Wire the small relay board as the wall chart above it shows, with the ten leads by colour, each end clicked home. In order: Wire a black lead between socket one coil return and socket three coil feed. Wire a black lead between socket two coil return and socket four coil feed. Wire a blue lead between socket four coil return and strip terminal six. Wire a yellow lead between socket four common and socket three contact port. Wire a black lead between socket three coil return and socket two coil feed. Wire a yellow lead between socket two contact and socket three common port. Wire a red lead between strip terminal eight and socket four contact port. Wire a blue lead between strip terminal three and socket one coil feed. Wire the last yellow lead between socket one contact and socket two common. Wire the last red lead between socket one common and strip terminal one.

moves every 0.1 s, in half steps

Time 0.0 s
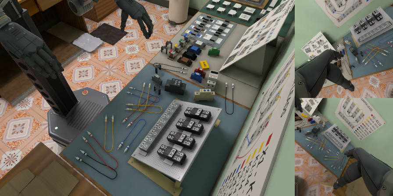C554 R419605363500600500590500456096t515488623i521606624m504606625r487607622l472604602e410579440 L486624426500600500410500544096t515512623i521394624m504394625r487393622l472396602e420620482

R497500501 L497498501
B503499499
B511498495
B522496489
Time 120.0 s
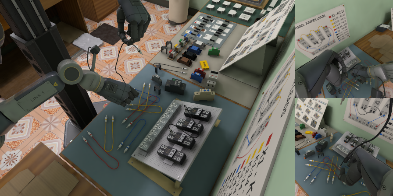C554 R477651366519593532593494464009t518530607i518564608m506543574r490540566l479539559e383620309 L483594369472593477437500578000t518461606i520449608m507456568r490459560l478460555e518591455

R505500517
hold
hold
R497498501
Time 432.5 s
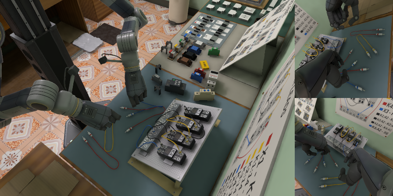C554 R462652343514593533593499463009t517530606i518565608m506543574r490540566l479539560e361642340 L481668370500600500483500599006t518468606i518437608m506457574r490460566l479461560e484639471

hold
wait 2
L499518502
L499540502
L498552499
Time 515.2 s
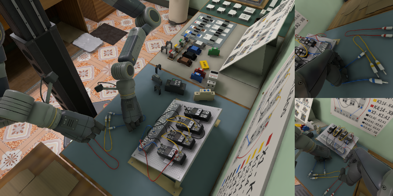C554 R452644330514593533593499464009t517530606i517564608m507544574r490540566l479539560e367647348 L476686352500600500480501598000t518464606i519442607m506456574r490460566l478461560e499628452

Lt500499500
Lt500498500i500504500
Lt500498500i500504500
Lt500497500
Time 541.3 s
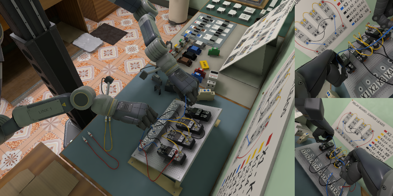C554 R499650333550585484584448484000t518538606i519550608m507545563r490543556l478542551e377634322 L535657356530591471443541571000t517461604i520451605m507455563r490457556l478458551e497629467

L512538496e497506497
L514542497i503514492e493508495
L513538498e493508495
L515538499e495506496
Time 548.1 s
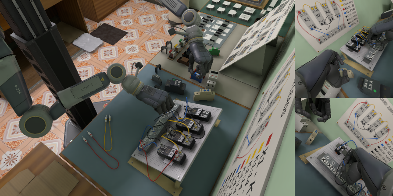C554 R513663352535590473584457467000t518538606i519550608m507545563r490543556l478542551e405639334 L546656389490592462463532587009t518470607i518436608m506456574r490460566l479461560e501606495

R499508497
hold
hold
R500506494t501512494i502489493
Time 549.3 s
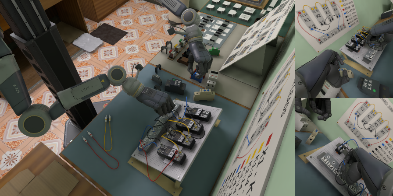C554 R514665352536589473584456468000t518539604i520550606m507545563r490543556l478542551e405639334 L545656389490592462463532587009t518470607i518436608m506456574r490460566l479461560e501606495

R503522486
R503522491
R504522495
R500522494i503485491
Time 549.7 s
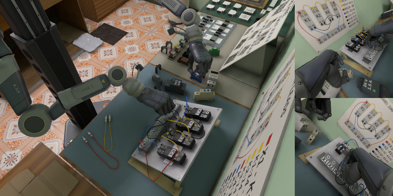C554 R514665352536589474584457468000t518539604i520550606m507545563r490543556l478542551e405639334 L545656389490592462463532587009t518470607i518436608m506456574r490460566l479461560e501606495

R497522490
R499518491
R501514492
R503512492
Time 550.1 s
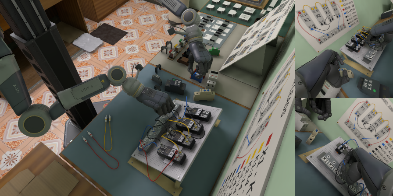C554 R514665352536590474584457468000t518539604i520550606m507545563r490543556l478542551e405639334 L545656389490592462463532587009t518470607i518436608m506456574r490460566l479461560e501606495

hold
hold
hold
R498516493e501496496
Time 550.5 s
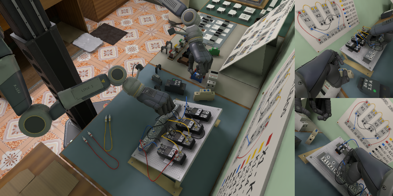C554 R514665352536590473584457468000t518539605i520550606m507545563r490543556l478542551e405639334 L546656389490592462463532587009t518470607i518436608m506456574r490460566l479461560e501606495

R496518492
R499522491
R502526490
R502530488
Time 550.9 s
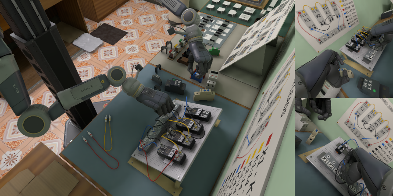C554 R514665352536589474584456468000t518539604i520550606m507545563r490543556l478542551e405638333 L545656389490592462463532587009t518470607i518436608m506456574r490460566l479461560e501606495

R503534486
R505536485
R505534485
R505538485
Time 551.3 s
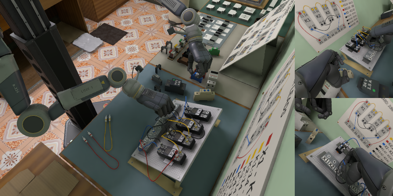C554 R514666351537589474584456468000t518539603i520550605m507545563r490543556l478542551e405639334 L545655389490592462463532587009t518470607i518436608m506456574r490460566l479461560e501606495

R504542482t502516493
R505542481
R506540479t501512496i502487495
R507540481t501509498i502490497m500500501r500500501l500500501
R508540484t500506500i501493499m500499502r500499502l501499502
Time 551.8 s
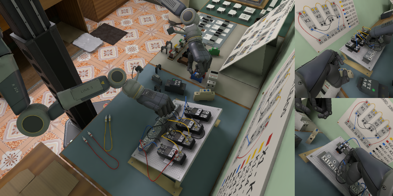C554 R514666351537589474584456469000t518539603i520550604m507545563r490543556l478542551e405639334 L545655389490592462463532587009t518470607i518436608m506456574r490460566l479461560e501606495

R505542485t499504502i500495501m500499503r500499503
R501540485t499503502i500496501m499499504r500499504l501499503
R498534487m499499504r500499503l500499503
R500526489
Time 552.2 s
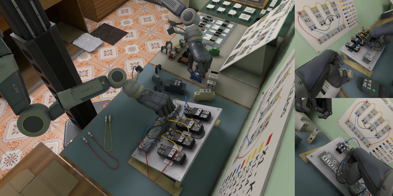C554 R514666351537589474584456468000t518539602i520551604m506544567r490542560l479541554e404639334 L545656389490592462463532587009t518470607i518436608m506456574r490460566l479461560e501606495

R501518492t500503502m500500503r500499502
R500510494501502504500
R500510494
Rt500504500i501495499
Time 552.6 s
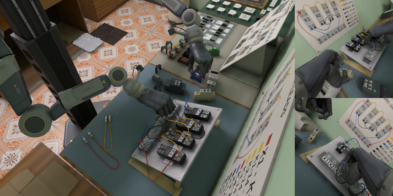C554 R514666352535590474585458468000t518538604i520550606m506543570r490541562l478540556e405639334 L546656389490592462463532587009t518470607i518436608m506456574r490460566l479461560e501606495

R498512493t501505500i501494499
Rt501506499i501494498m500500499r500500499
Ri501493498
R498512493t501507498i501493497r500501499l501500499
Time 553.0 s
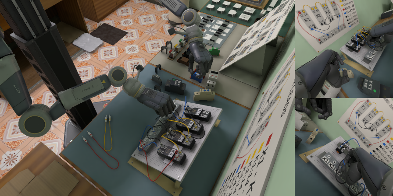C554 R514666352535590474585457468000t518538605i520550606m506543569r490541561l478540556e405639334 L546656389490592462463532587009t518470607i518436608m506456574r490460566l479461560e501606495

R497502497t501508498i502492497m500500499
R496494501
R496494501t501504498i501497498m500500501r500500501l500500501
Rt500498499i499507499m500500502r500499503l500499502 L496498501500502500500
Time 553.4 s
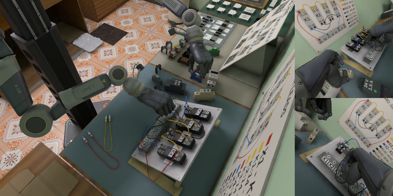C554 R514665352534590474585458467000t517538606i519550608m506543568r490541561l479540555e405639334 L546656389490592462463532587009t518470607i518436608m506456574r490460566l479461560e501606495

Rt500493501i498513500m500501504r500499505l500499504
Rt500492501i498513500m500501504r500499503l500499504 L497498501500500500500
Rt500493501i499510501m500500502r500500502l500500502
Rt500497500i499503500m500500502r500500501l500500501
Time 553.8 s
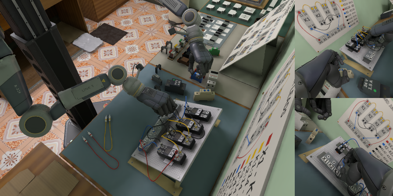C554 R514665352534590473585458467008t517531607i518563608m506544573r490540565l479539559e405639334 L546656389490592462463532587009t518470607i518436608m506456574r490460566l479461560e501606495

hold
R496496499i500501500
R486484491i500501500e493496489
R476472483
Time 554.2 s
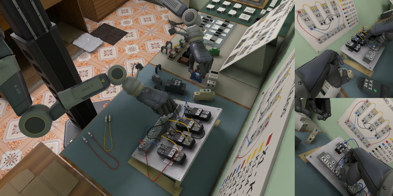C554 R513663351535590474585458467010t517530607i518565608m507544574r490540566l478539559e405638333 L546656389490592462463532587009t518470607i518436608m506456574r490460566l479461560e501606495

R471462481 L496498499
R466456483
R457442484
R449430488e478496484
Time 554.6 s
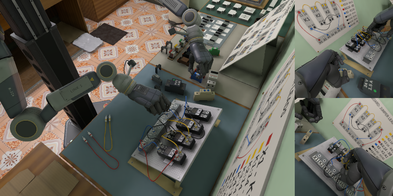C554 R506653347535590474585458467010t517530607i518565608m507544574r490540566l478539559e399639331 L546656389490592462463532587009t518470607i518436608m506456574r490460566l479461560e501606495

R448428490e483492481
R452434491e487492483
R462450493e494492487
R474466495
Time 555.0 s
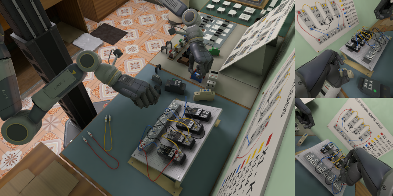C554 R496640345535590474585458467010t517530607i518565608m507544574r490540566l478539559e396637328 L546656389490592462463532587009t518470607i518436608m506456574r490460566l479461560e501606495

R486482497
hold
hold
hold
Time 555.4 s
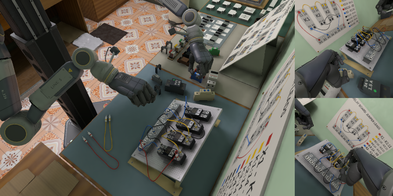C554 R495638345534590474585458467010t517530607i518565608m507544574r490540566l478539559e396637327 L546656389490592462463532587009t518470607i518436608m506456574r490460566l479461560e501606495

R484510498501494503500t500502499i500498499 L475496499503496503500
R470522495504488508500t501507497i501493497m500500498r500500498l501500498 L449494499506492506500
R453534494505480515500t500503499i500497499m500499500r499500500l501500500 L422492497509490510500e515432518
R443540494507476517500t501508497i501493497m500500498r500500498l500501498 L408490494510488512500e527402508
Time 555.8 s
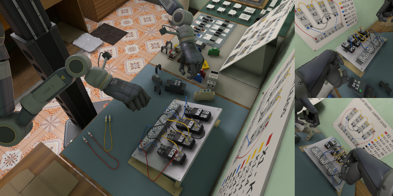C554 R488643344530593479591466476003t518534605i518561606m507543573r490540565l479539559e388638327 L534655388486593466456525586009t518470607i518436608m506456574r490460566l479461560e502598498

R447538494507478515500t500499501i500500501m500500501r500500501l500500501 L414492497510488512500e533388491
R455532494505480515500t500497502i500502502m500500501 L427494497509490512500e530402475
R460530494505482515500e455480477 L433494497509492512500e516448485
R455536494507480515500i499503501e453476472 L422494497510490514500e495518507
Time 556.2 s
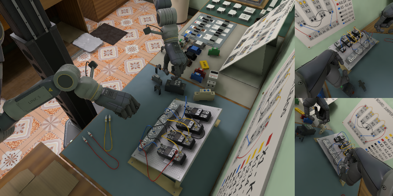C554 R478651343522597488597477489005t518532606i518562608m507543574r490540566l479539559e374635324 L518654388481594472449515585009t518470607i518436608m506456574r490460566l479461560e507579496

R444544495507476517500 L408492496512486515500e482566521
R438546495508472520500 L406490496510484512500e483570511
R436548494507472522500 L414492497509486512500e489560496
R441546492508474520500 L435494498507490509500
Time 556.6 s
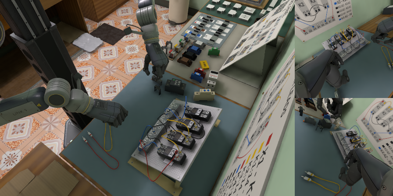C554 R464661342509599495599491508006t518532607i518563608m507543574r490540566l479539559e362627318 L498652387474594476439504579009t518470607i518436608m506456574r490460566l479461560e503593499

R450542492508476518500 L456496499506494506500
R462530495506482513500 L475498499504496506500
R475518499504488508500
R485510501502494505500 L497498501500500500500
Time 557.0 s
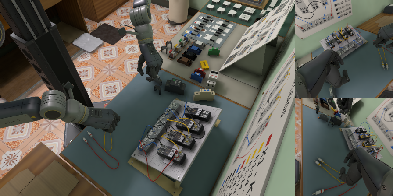C554 R457667341501600500598499520006t518532607i518563608m507543574r490540566l479539559e356619314 L494652387472593477437500578009t518470607i518436608m506456574r490460566l479461560e503596497

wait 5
L499500502
hold
L499500502
hold
hold
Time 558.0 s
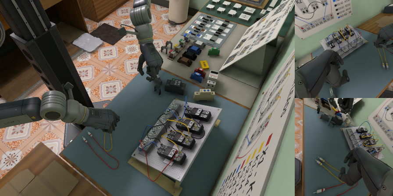C554 R457668341501600500598499520006t518532607i518563608m507543574r490540566l479539559e356619313 L494652387472593477437500578009t518470607i518436608m506456574r490460566l479461560e503596497

R497520501
R497540501
R497552501
R497552501
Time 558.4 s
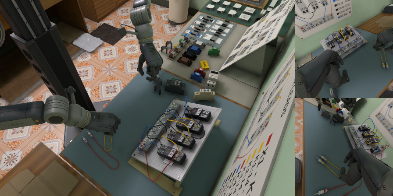C554 R456675341500600500598499520006t518532607i518563608m507543574r490540566l479539559e356621315 L494652387472593477437500578009t518470607i518436608m506456574r490460566l479461560e503596497

R498546499
R497536501
R497526501
R497518501
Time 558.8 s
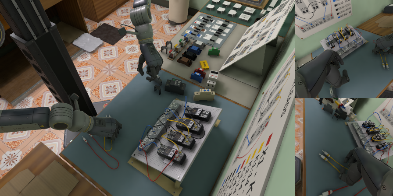C554 R456684341500600500598499520006t518532607i518563608m507543574r490540566l479539559e355623317 L494652387472593477437500578009t518470607i518436608m506456574r490460566l479461560e503596497

R498514499
R498512499
hold
hold
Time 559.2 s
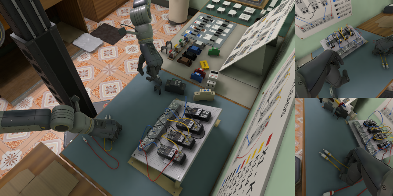C554 R456686341501600500598499520006t518532606i518563607m507543574r490540566l479539559e355624318 L494652387472593477437500578009t518470607i518436608m506456574r490460566l479461560e503596497

Rt500504500i501496500
Rt500505500
Ri501496501
Ri500496501
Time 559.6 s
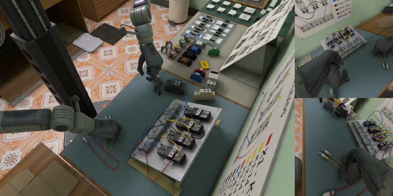C554 R456686341501600500598499520000t518536606i519559607m507543574r490540566l479539559e355624318 L494652387472593477437500578009t518470607i518436608m506456574r490460566l479461560e503596497

R497504501i500496500
R497504501i500495500
Rt500501500i501495500
Rt500502500
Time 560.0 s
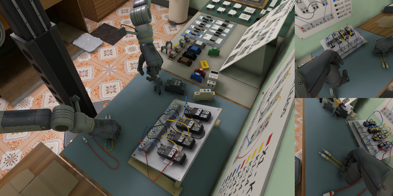C554 R457686341501600500598499520000t518537606i519554607m507543574r490540566l479539559e356624318 L494652387472593477437500578009t518470607i518436608m506456574r490460566l479461560e503596497

Rt500503500i500496500
Rt500504500i500496500
hold
Rt500504500i500496500
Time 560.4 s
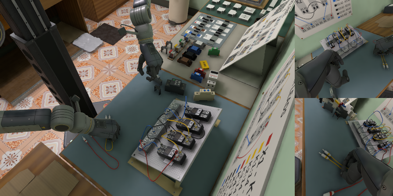C554 R457685341501600500598499520000t517539607i519551608m507543574r490540566l479539559e356624318 L494652387472593477437500578009t518470607i518436608m506456574r490460566l479461560e503596497

Rt500504500
Rt500500499i500499500
Rt500503498i500497498
Rt501505497i501496497m500500497r500500497l500500497
Rl501500497
Rm500500497
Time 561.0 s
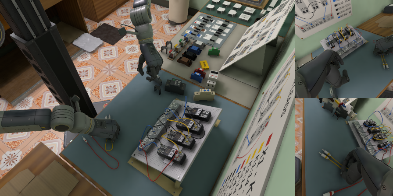C554 R457686341501600500598499520000t518539606i519551607m507543571r490540563l479539557e356624318 L494652387472593477437500578009t518470607i518436608m506456574r490460566l479461560e503596497

Rm500500497r500500497l501501497
Rm500500497
Rm500500497r500500497
R497502501m500500497r500500497l500501498
